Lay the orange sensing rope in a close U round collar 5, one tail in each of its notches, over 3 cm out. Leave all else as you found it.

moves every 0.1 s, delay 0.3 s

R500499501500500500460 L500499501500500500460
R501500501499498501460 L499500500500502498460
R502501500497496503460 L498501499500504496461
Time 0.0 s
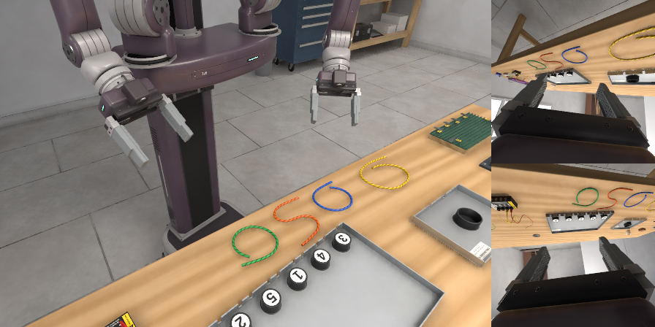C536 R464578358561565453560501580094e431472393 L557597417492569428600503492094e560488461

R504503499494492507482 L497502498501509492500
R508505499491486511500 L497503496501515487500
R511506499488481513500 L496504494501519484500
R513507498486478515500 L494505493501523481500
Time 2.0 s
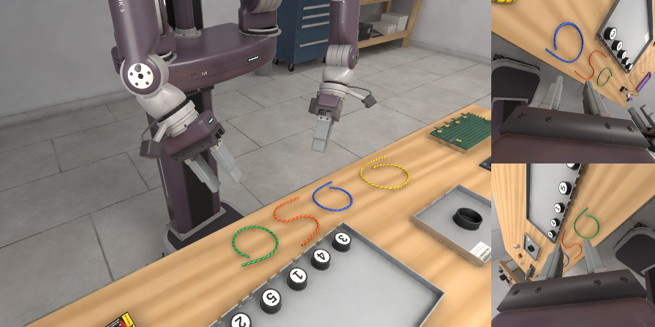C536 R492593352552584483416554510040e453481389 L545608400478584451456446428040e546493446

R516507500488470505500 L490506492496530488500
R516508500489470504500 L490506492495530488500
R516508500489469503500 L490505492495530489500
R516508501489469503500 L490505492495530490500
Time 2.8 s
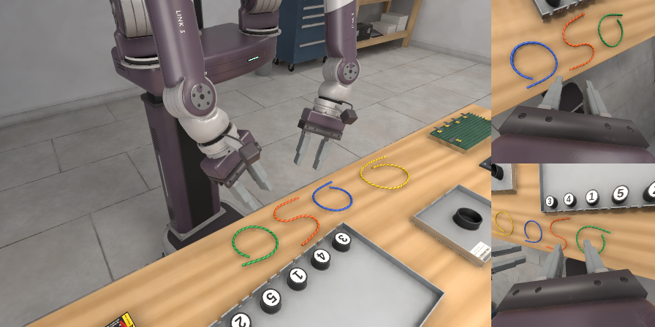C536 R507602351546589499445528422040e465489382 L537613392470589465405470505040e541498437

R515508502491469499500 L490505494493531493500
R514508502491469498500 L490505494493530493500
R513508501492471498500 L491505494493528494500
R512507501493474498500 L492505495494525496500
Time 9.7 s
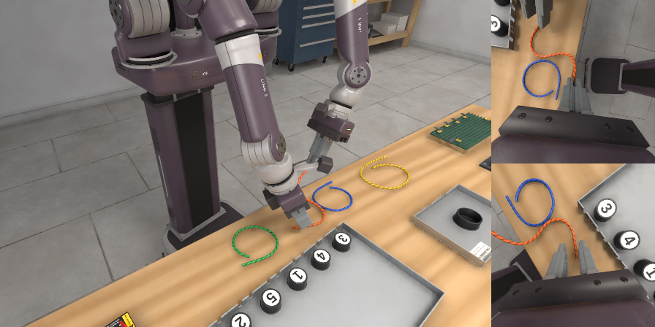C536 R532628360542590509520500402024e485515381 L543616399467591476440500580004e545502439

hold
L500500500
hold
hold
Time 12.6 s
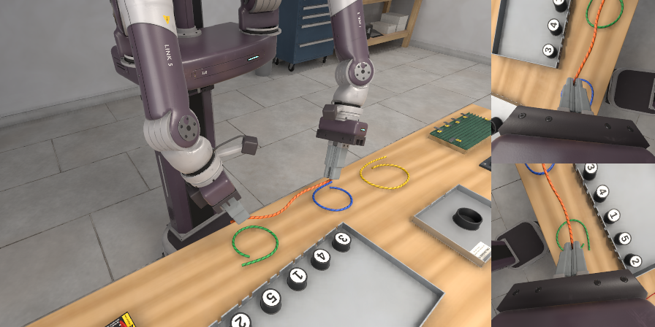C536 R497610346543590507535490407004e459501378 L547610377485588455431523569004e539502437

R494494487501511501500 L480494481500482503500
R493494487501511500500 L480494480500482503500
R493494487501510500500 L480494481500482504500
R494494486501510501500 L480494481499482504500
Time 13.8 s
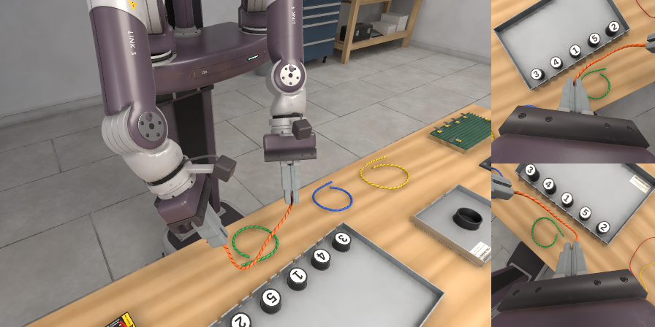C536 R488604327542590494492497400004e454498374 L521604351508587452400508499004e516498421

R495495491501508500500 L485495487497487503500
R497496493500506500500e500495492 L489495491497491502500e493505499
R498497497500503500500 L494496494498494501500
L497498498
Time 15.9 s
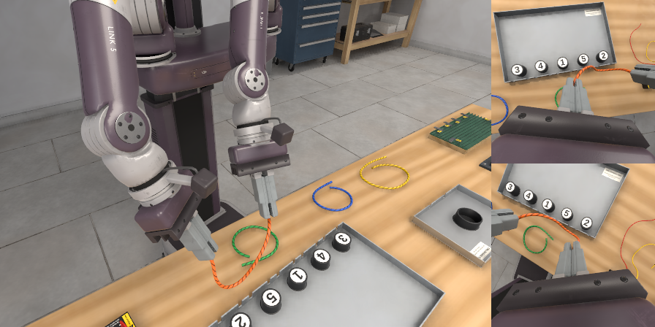C536 R484601319542590488473500404004e453497371 L510601340517585450406500467004e504503418

R518502470 L520502470497512491500
R519505468 L522504468497512491500
R516511473 L519509472496510492500
R511517480499501499500 L513515479497508494500
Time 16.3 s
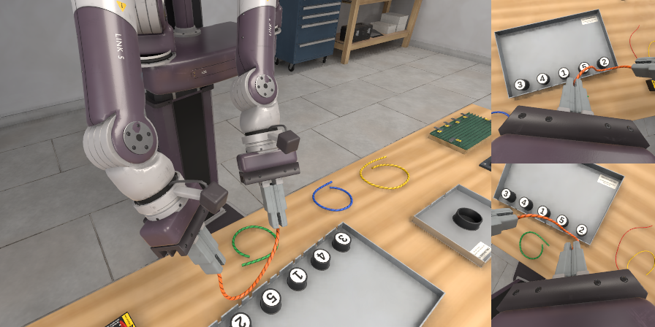C536 R489601311542590489473500404004e455500366 L515601333518582446403506477004e507508416

R505521491500503499500 L505518490498503498500
R500523502501504498500 L498519499498499503500
R495518512503506498500 L491514506498496508500
R491512518506509497500 L486508511498493512500
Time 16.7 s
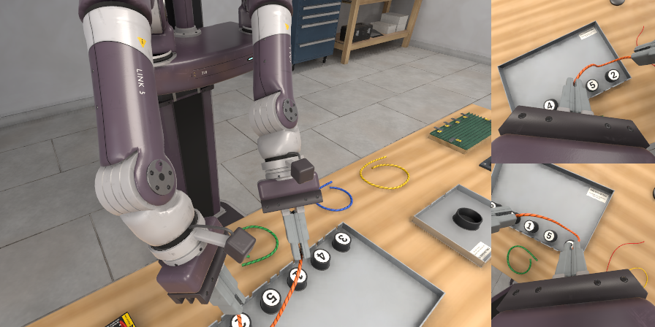C536 R495607299542590489473501404004e459511359 L523606320519579441402517492004e511522413

R491506522507510496500 L483503514498491514500
R491505524508510496500 L482502516499491516500
R492504522509511497500 L484501515500491517500
R494503520509511497500 L486502513500491517500
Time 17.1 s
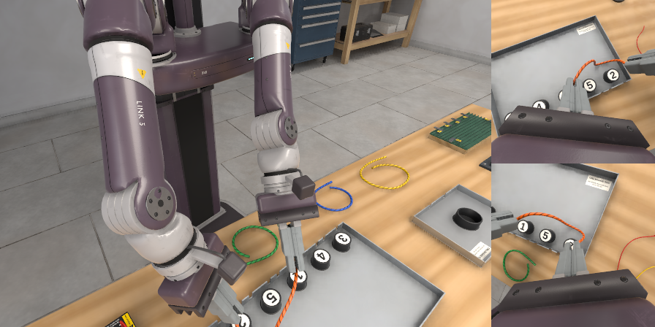C536 R494615302544589489463507407004e458516358 L520612321514579440401507486004e511526412

R496503517509510497500 L488502511500491515500
R497503514508509497500 L490501509501491514500
R498504515508510497500 L490502508502492515500
R499503516508510497500 L489502508501492516500
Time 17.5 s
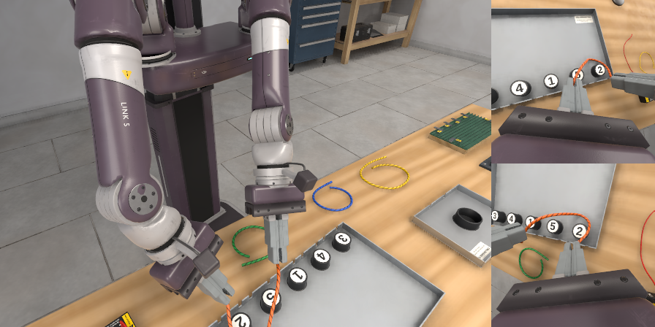C536 R490618311548588493450521416004e455514360 L513614326503580440406482472004e511522413

R501501517509510497500 L489501510500492517500
R502498518509509497500e500495498 L489501512500493516500
R503497518507508498500 L488503517501493517500
R504498518506506498500 L488508518502493514500
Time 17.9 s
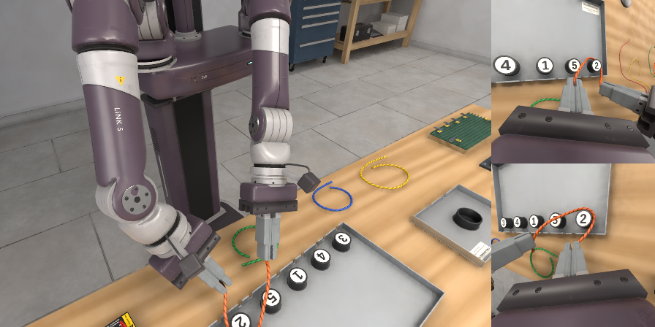C536 R489620318551586496439533428004e453515361 L509615328496581442416465457004e511522413

R504497515505504499500 L492507512501495509500
R503497510503503499500 L496503507501497505500
R501498506 L498501504501499503500
hold
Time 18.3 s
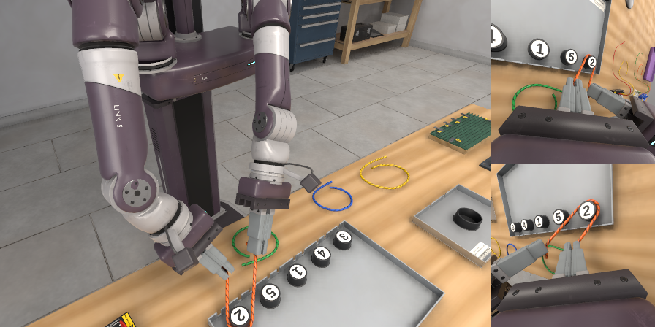C536 R491620325554584499432543441004e453513362 L504616332485580442430450449004e512530423

R500499502501500500500
hold
hold
hold
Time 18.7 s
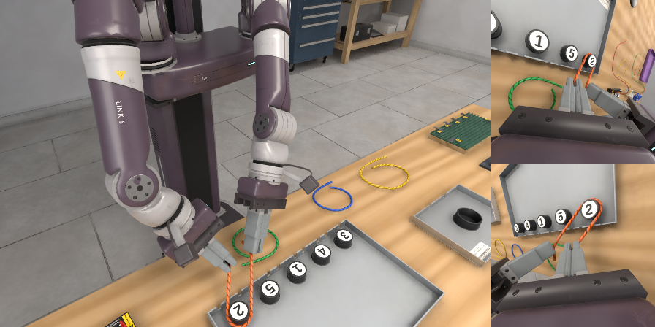C536 R491619327555584500431545444004e454512363 L503617333482580442434447447004e512532424

R500498500499499500500 L501498501499501498500
R499497498498498500500e500501498 L503497500499503496500e500504501
R497496495496498501500e499498499 L505496499499506494500
R496495491494497502500e499498501 L507495497498508491500
R497494488492495503500 L509493496498510488500
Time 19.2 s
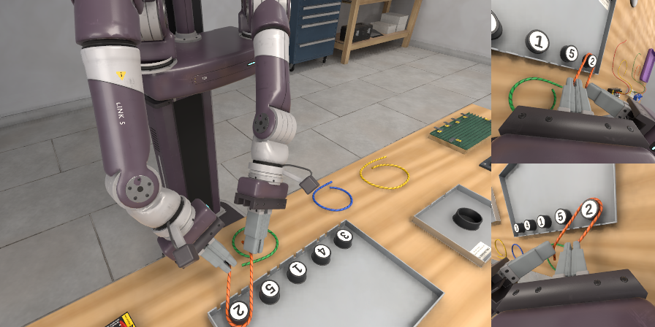C536 R491620327555584500431545444004e454512363 L503617333483580442433448448004e512532424

R497494487491493503500 L511492495497511486500
R499493486491491503500 L511493494497511485500
R500493486491490504500 L511494495498510484500
R500493486491490504500 L511494495498509484500
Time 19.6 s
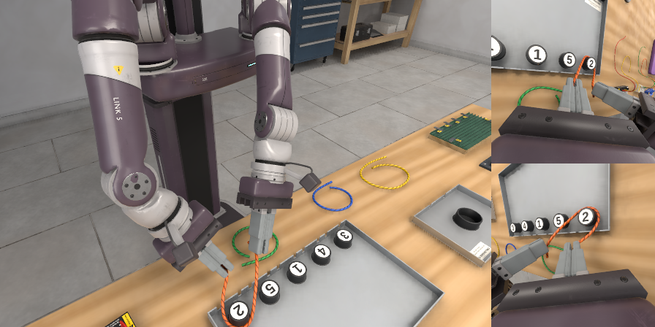C536 R490618323552585496433538437004e454511363 L506616332487580442421456458004e512532424

R501492487491489504500 L511493495498509484500
R503489487491489504500 L512491495499510484500
R505486487491489504500 L514488494499510483500
R506483488491489504500 L516485495499509483500
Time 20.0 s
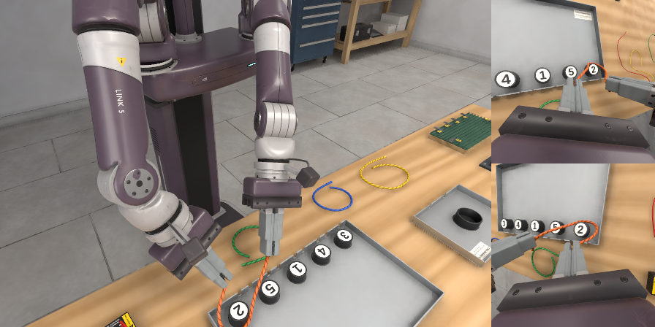C536 R490615316548587492442525423004e454510363 L511613328496580441407476473004e512530422

R508481489492489504500 L516483496500509484500
R511482492493490504500 L518483498500508486500
R513484495494492503500 L521486501500506489500
R514487499496495502500 L522488505500504492500
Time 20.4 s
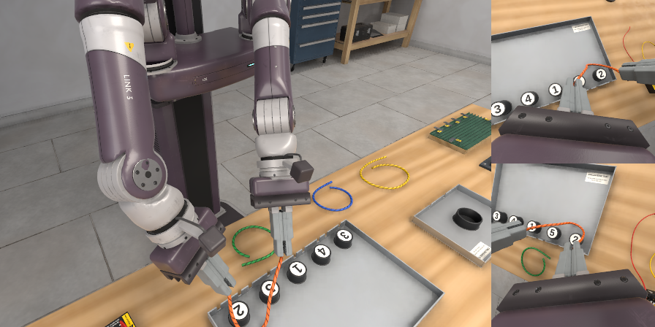C536 R492610309545589488455511411004e456507363 L517609325508579439401500488004e512528421

R515490503498497501500 L520491508501503495500
R512493505 L515494507
R508496505 L510497506
hold
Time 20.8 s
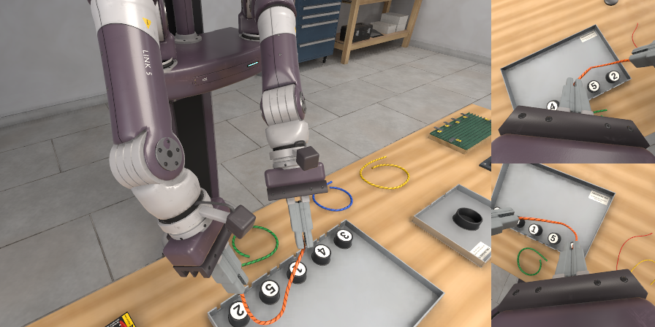C536 R497603307542590486466501406004e460504364 L526603325515577438402517497004e514525422

hold
hold
hold
R502501502 L501502502
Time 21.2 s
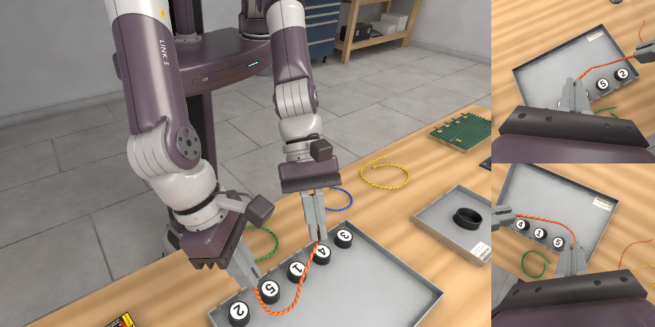C536 R501602308542590486467500406004e462503365 L530601327516578439402519499004e516522423

R504504502 L502506503e502502498
R505510502 L504512503e502504495
R506515503 L504517503499500500500e503507494
R506518504500502500500 L502521504499500501500e503510494
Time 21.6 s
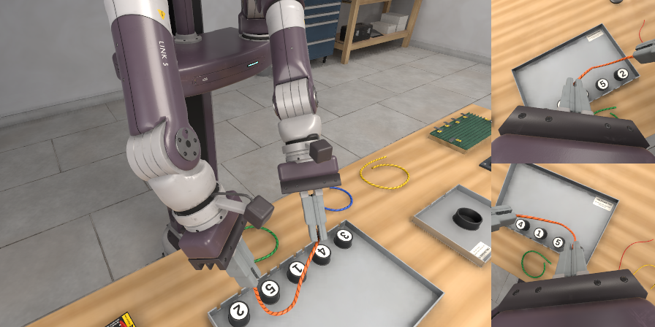C536 R501602308542590486467500406004e462503365 L530602327516578439402519499004e516522423

R504517506501503499500 L499521506499499503500
R499513509502504498500 L494517509500497506500
R495508512504507497500 L489512510500494509500
R492504516506509497500 L484508513500493512500
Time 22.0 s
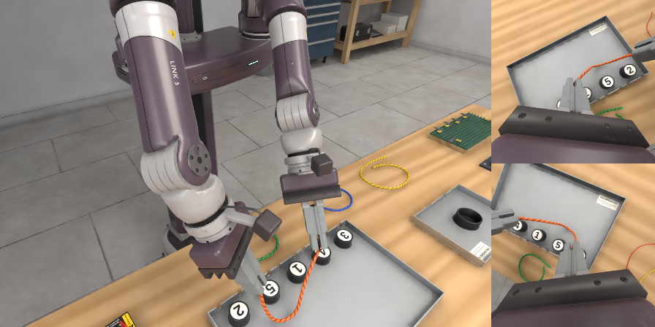C536 R504609308541590486466501406004e464508364 L532609328515577439402518499004e518525421

R491501519507509496500 L480504515499492514500
R492500519507510496500 L480502514500492515500
R493500517507510496500 L481503512501492515500
R494501514508510496500 L483504510501491515500
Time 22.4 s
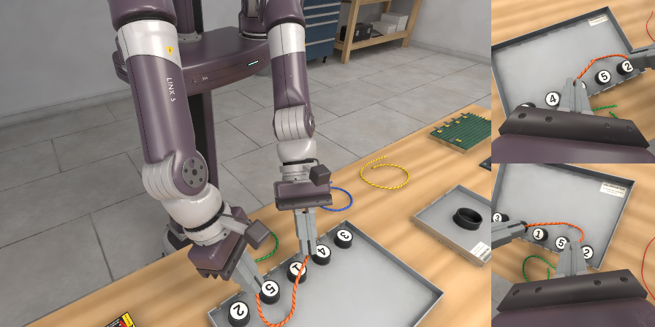C536 R502613313544589487457508410004e463509364 L527616332509579439401505491004e517526420

R495501512508510497500 L484505509501491515500
R495501512508509497500 L485504508501492515500
R496501511508509496500 L487503507502492514500
R496501510507509497500 L488504507502492513500
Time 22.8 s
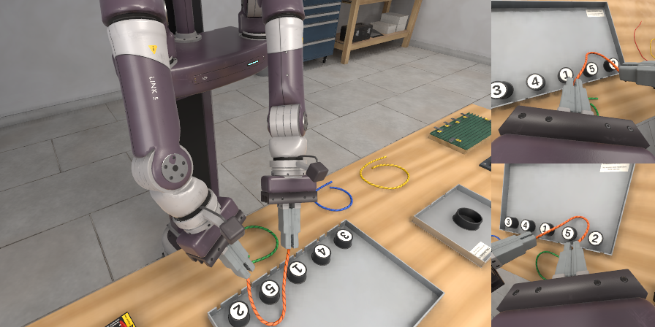C536 R499614320548587490444521419004e460508366 L520617336500580440404483478004e516518415

R497501509506507498500 L490503505501493511500
R498500507505505498500 L493502504501495508500
R499499504503503499500 L496501504501497505500
R499499502 L498500503
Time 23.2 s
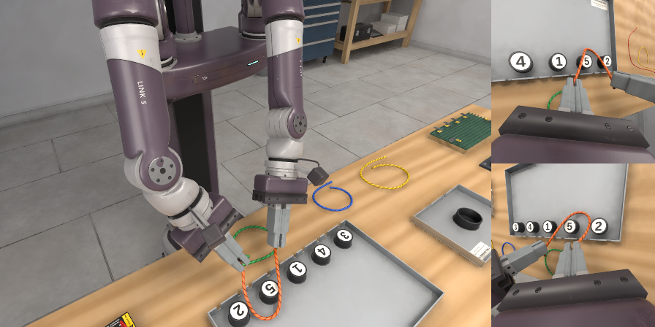C536 R497615324551586493435533431004e458508366 L514620338490581442413465465004e516518414

L499499502500500501500
R500499502500501500500
hold
hold
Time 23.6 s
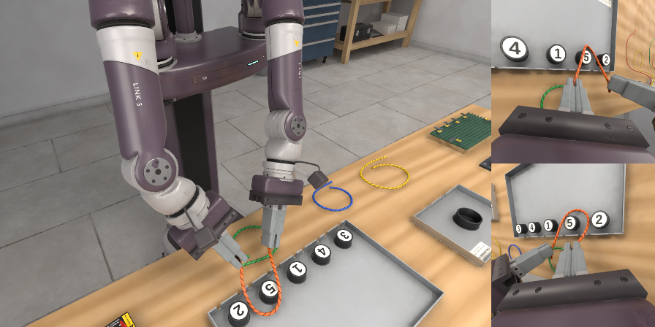C536 R496615326552585495432537436004e458508366 L511621339487581442418458460004e516519414

R500499502500500499500 L501498501501499502500
R501499502501501499500 L502498501502498505500
R503500503503503499500 L503499502504497508500
R504501505504505499500 L504499502507495511500
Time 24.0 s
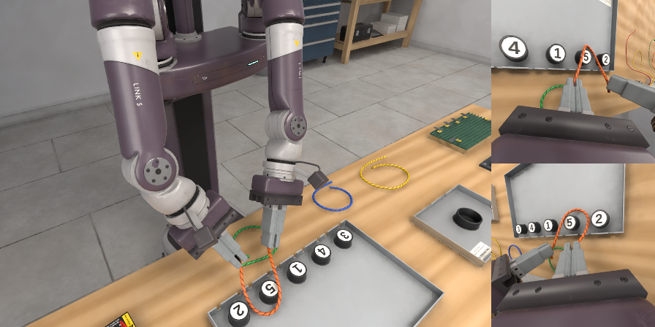C536 R496616326552585494432537437004e457508366 L511621339486581443419457460004e517519414

R504501506505505498500 L505499503509495513500
R504501506504504498500 L506499503508495512500
R503501505503503499500 L505500503507496509500
R502500503502503499500 L502499502505497506500
